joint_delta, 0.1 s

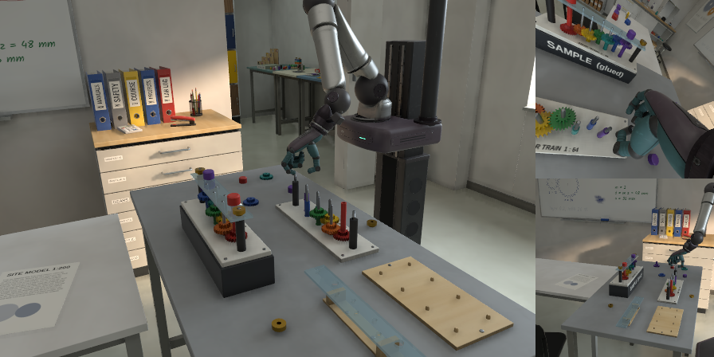R joints 7 35 47 126 80 -47 -44, 443 181 121, 4 10 -99, 95 -30 0, 20, tips 17 22 107, 17 72 108, 7 44 74, -10 40 66, -21 39 60. Torso joints 753. Base. Camera 1013 1205 532, -39 -86 -34, -91 42 -4

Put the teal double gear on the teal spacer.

R531492491525528466561499t500500500i500500500m500500500r500500499l500500500 B500500500
